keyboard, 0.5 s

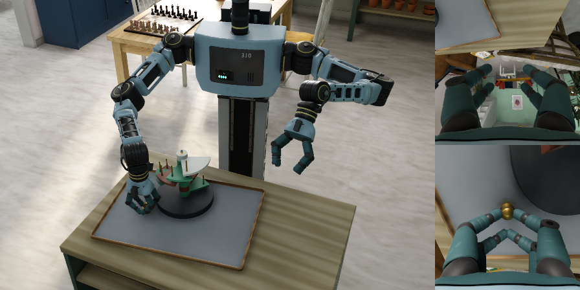R -248 1049 1087, 0 100 0, 96 0 -27, 13, tips 19 -14 128, 19 15 129, -19 4 126, -19 -5 126. L 190 813 1012, -37 71 -60, 85 0 -52, 49, tips 18 32 131, 19 -32 131, -19 -32 131, -19 32 131. Base. Camera 1889, -1 59 81, 100 1 0

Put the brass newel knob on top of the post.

R> r37 x13 index 0 0 -1 L> x1
